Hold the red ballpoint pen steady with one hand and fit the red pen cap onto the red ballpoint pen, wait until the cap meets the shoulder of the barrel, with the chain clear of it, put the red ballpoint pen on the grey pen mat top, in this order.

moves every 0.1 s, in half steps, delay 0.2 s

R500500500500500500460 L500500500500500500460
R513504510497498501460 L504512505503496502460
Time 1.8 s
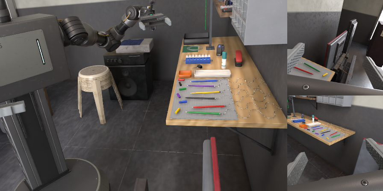C527 R411571400588507548547468418110e297598363 L510551533519507402402504481110e442582612

R531512521496494500460 L510528511509490508460
R554522538493488500460 L516548519516484512460
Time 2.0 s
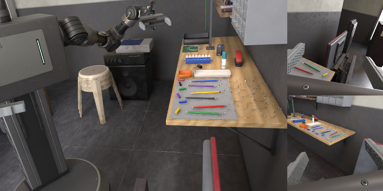C527 R411571400588507548547468418106e297598363 L510551533519507402402504481109e442582612

R570530550490484501460 L523562528521478515460
R579532555489484503460 L525570532524476519460e478480513
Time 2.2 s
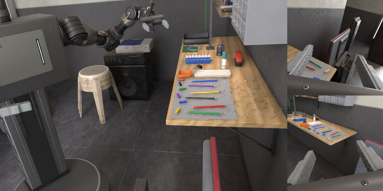C527 R415573403586508550550466420070e301599363 L511555534523512403403501477073e441581612

R581532556489484503472 L527572533525474520500e485482510
R581532556487482502500 L527574533525474520500
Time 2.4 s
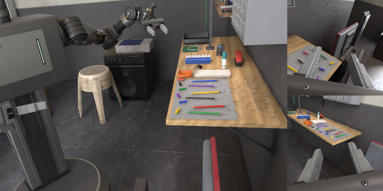C527 R423576409583510555555463425041e311602363 L514562537530521407405498469044e438579614

R579534555486482503500 L524574533526476518500
R579534555486484503500 L522572532526476518500
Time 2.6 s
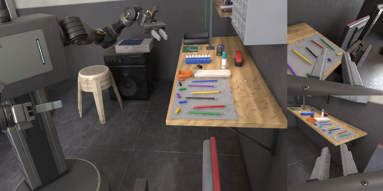C527 R430578413580512559558461428021e323603363 L516568540535529411408495462026e437577615

R579534555489484503500 L522570532525474517500
R580534553489484503500 L523570535524474519500e505486503
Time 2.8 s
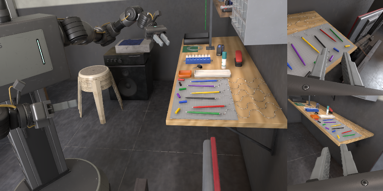C527 R440583421575517564564458436021e334604365 L519578544541542419413492451026e436575616

R582534554487482502500 L522572537525474520500
R580532553487484502500 L523570535526474518500
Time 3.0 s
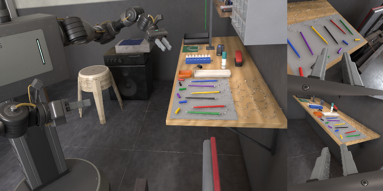C527 R449587427570520568569456442021e345603367 L522585548545552427419491443026e435572617

R579534555489484503500 L521572534526474518500
R580534553489484503500 L521572531525476517500
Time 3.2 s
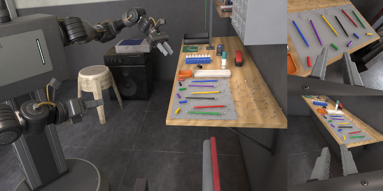C527 R458590432566523572572454449021e355601370 L524593552547561437425491435026e437571617

R582534554487484502500 L526576527524476519500e543486491
R582534554487484502500 L534586514524474519500
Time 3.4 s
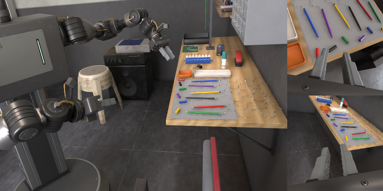C527 R466594438561527575576453455021e365598373 L526600555548570447432492427026e439568617

R580534553489484503500e590432541 L540596499525474517500
R567528543489486503500e576426532 L536584491521480515500
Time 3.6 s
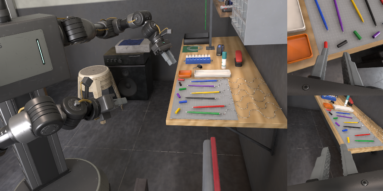C527 R474597444556530577579451462021e375594377 L529609558548577457439494421026e442566617

R549520527492490502500e554438526 L528560489515486509500
R527510514496496500500e530466516 L514532492509492505500
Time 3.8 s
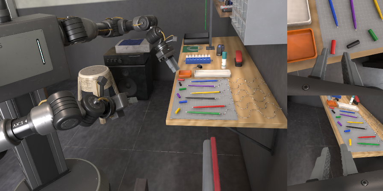C527 R483601450551534579581451469021e384587382 L534619557546583468446497416026e450565614

hold
hold
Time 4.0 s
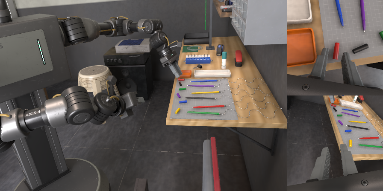C527 R487603453548536580583451473021e391580385 L536625556544586474450500413026e457564612

hold
R500500500 L500500500
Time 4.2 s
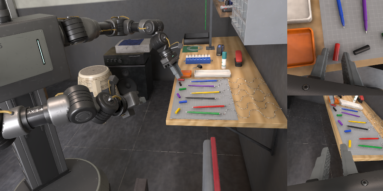C527 R488603453548537580582450474021e392579386 L537625556544586475451500413026e458563611

L500504500
L498506499500496500500
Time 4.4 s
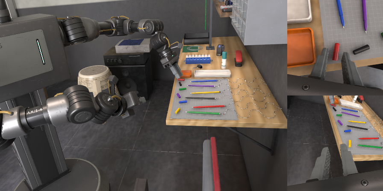C527 R487603453548537580582450473021e392579386 L536625556544586475451500413026e458563611

L497508498
L495510497500496500500
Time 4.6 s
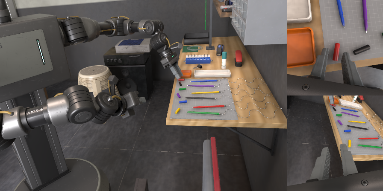C527 R488603453548537580582450473021e392579386 L537626556544586475451500413026e458563611

L497512498500494500500
L498510499
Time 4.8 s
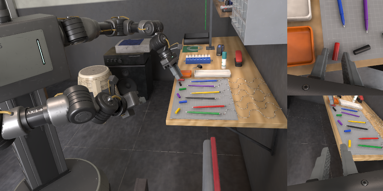C527 R488603453548537580582450473021e392579386 L536627556544586476452500412026e458563611

L498510499
L498512499
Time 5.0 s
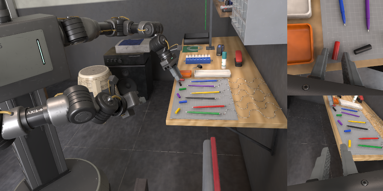C527 R488603453548537580582450473021e392579386 L536628555545586477454500411026e458564611

L500500500
hold
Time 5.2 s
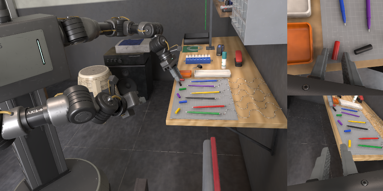C527 R487603453548537580582450473021e392579386 L536629555545586477454500411026e458564611

hold
hold
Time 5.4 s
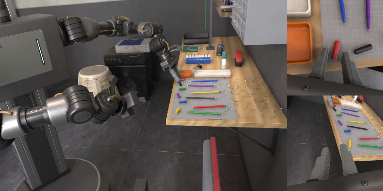C527 R487603453548537580582450473021e392579386 L536629555545586477454500411026e458564611

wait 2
L500500500500500500474
hold
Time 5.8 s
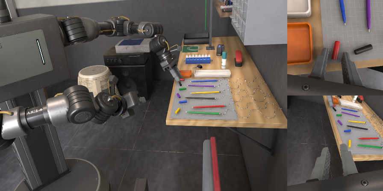C527 R487603453548537580582450473021e392579386 L536629555545586477454500411026e458564611

hold
hold
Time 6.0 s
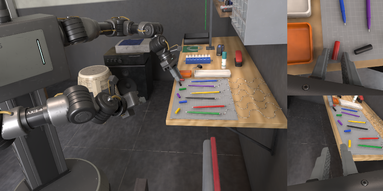C527 R487603453548537580582450473021e392579386 L536629555545586477454500411017e458564611

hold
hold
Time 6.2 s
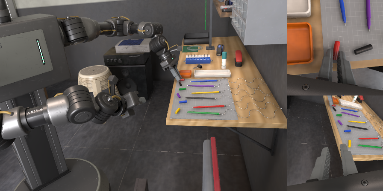C527 R487603453548537580582450473021e392579386 L536629555545586477454500411010e458564611

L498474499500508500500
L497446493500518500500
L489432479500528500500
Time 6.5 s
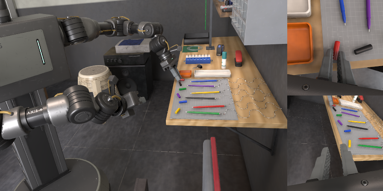C527 R487603453548537580582450473021e392579386 L536629555545586477454500411010e458564611

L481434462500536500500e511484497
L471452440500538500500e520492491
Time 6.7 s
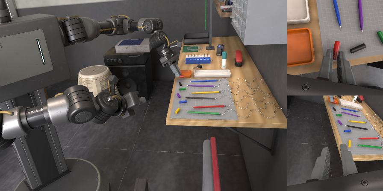C527 R488603453548537580582450473021e392579386 L536623555544586474449500414010e458562611

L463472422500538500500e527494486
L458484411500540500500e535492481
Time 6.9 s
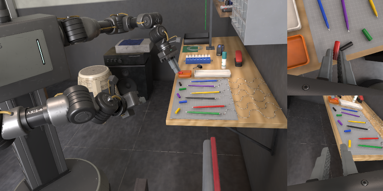C527 R487603453548537580582450473021e392579386 L533615550539586468436500423010e459560611

L455486412499540502500
L454486414499538502500
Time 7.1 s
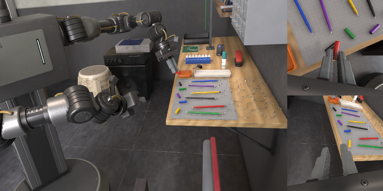C527 R488603453548537580582450473021e392579386 L529613541535586463426501433010e462559610

L455486412499538502500
L455486412500538500500
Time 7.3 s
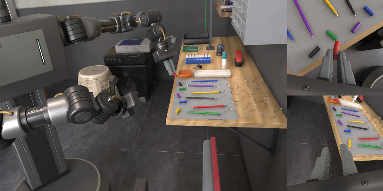C527 R488603453548537580582450473021e392579386 L524611532529586458417500444010e465558608

L455486412500538500500e550486465
L453486413499540502500e553486460
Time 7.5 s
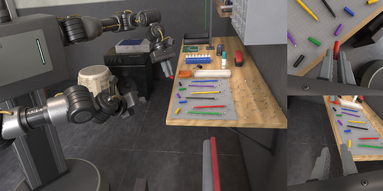C527 R487603453548537580582450473021e392579386 L520610523522586455410500456010e470556605

L456484415499538502500
L455484416500538500500
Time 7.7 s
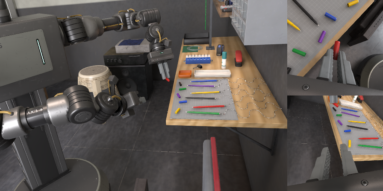C527 R488603453548537580582450473021e392579386 L515609513516586452405500469010e475554602

L454486414498538499500
L453486415497538501500
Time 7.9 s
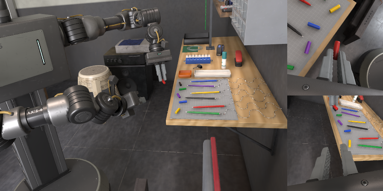C527 R488603453548537580582450473021e392579386 L510607504509586451402500482010e481552597

L454486414499538502500
L455486416500538500500
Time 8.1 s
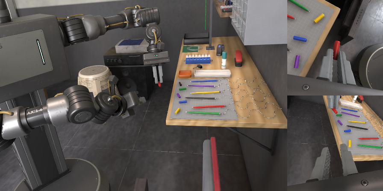C527 R488603453548537580582450473021e392579386 L507606498504586450400500493010e487549591

L456486419500538500500
L462488435500530500500e538474434
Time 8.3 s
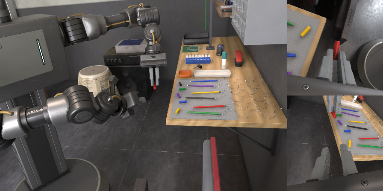C527 R488603453548537580582450473021e392579386 L501604486495586450401500510010e493546584

R502500508 L474490451499522502500e526476450
R513498543e517488518 L488494474
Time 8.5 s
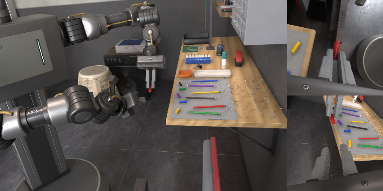C527 R488603453548537580582450473021e392579386 L496603478488586451403500524010e499544575

R524498576e531478530 L497498493498504499500
R519498561e525482525
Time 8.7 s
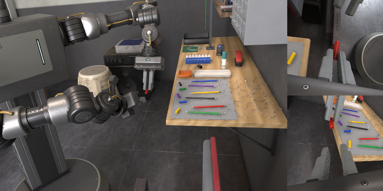C527 R488603454548536580582450473021e392579386 L494602474484586452405500530010e502541570

L499500502500500500500
hold
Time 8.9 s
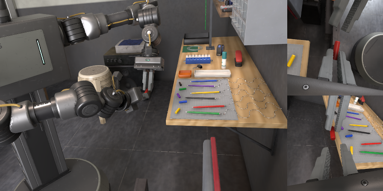C527 R491603463548537580582450474021e396577389 L494602474484586452405500531010e502540569

hold
R500500500
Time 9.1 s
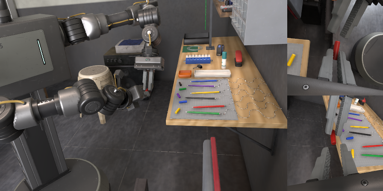C527 R491603464548537580582450474021e397576391 L494602474484586452405500531010e502541569

hold
L501498503
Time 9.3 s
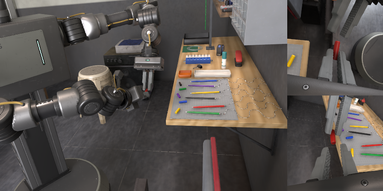C527 R491603464548536580582450473021e397576391 L493602473484586452405500531010e502541568

hold
hold
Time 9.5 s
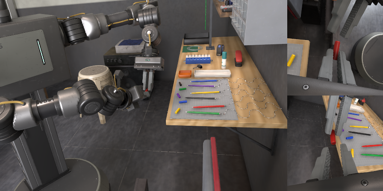C527 R491603464548537580582450473021e397576391 L494602474484586452405500531010e502541568

hold
R504498516502500501500
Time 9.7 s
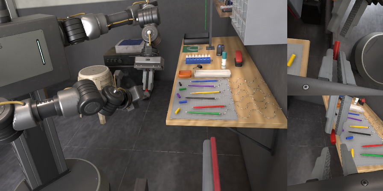C527 R491603464548537580582450473021e397576391 L494602474484586452405500531010e502541569

R509498531503500499500e512490514 L500500500
R509498531
